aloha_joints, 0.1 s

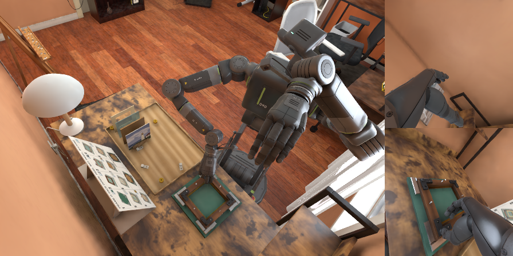R joints 65 45 -96 121 26 -61 69, 390 -96 69, 0 1 -100, 91 41 0, 30, tips 14 24 123, 24 69 126, 6 70 125, -10 40 66, -22 39 60. L joints 124 13 -67 72 49 -88 51, 565 39 711, 59 0 -81, -81 0 -59, 96, tips 15 12 123, 21 -106 124, 4 -106 125, -13 -107 122, -28 -104 102. Torso joints 322. Base. Camera 893 36 1145, -52 -27 -81, -56 82 8
[2.158, 0.228, -1.163, 1.251, 0.856, -1.530, 0.891, 1.00, 0.015, 0.012, 0.123, 0.021, -0.106, 0.124, 0.004, -0.106, 0.125, -0.013, -0.107, 0.122, -0.028, -0.104, 0.102, 1.128, 0.788, -1.683, 2.118, 0.446, -1.063, 1.201, 0.32, 0.014, 0.024, 0.123, 0.024, 0.069, 0.126, 0.006, 0.070, 0.125, -0.010, 0.040, 0.066, -0.022, 0.039, 0.060, 0.322, 0.000, 0.000, 0.000]

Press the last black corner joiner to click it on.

[2.159, 0.226, -1.163, 1.244, 0.857, -1.527, 0.888, 1.00, 0.015, 0.012, 0.123, 0.021, -0.106, 0.124, 0.004, -0.106, 0.125, -0.013, -0.107, 0.122, -0.028, -0.104, 0.102, 1.104, 0.786, -1.693, 2.100, 0.409, -1.048, 1.212, 0.31, 0.015, 0.025, 0.124, 0.024, 0.070, 0.126, 0.006, 0.069, 0.125, -0.011, 0.040, 0.066, -0.021, 0.039, 0.060, 0.321, 0.000, 0.000, 0.000]
